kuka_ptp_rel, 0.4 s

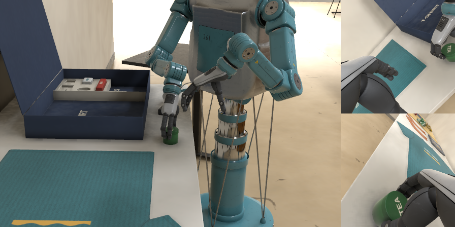R joints 45 -2 -67 81 14 -68 35, 455 117 39, 0 0 -100, 83 56 0, 51, tips 15 13 124, 21 80 126, 4 79 125. L joints 36 34 3 99 60 -99 -32, 500 330 203, 0 0 -100, -71 71 0, 96, tips 15 12 123, 21 -106 124, 4 -106 125. Torso joints 343. Base. Camera 1482 1322 690, -61 -72 -34, -77 64 2

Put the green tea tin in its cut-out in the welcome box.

R: PTP_REL {A1 0.53, A2 0.09, A3 0.44, A4 1.48, A5 0.49, A6 -1.67, A7 -0.08}
R: GRIP(35.6)
R: SET_thumb({thumb_x -0.6, thumb_y 2.2, thumb_z -0.2})
R: SET_index({index_x -0.8, index_y -2.9, index_z -0.2})
R: SET_middle({middle_x -0.1, middle_y -4.5, middle_z -0.8})
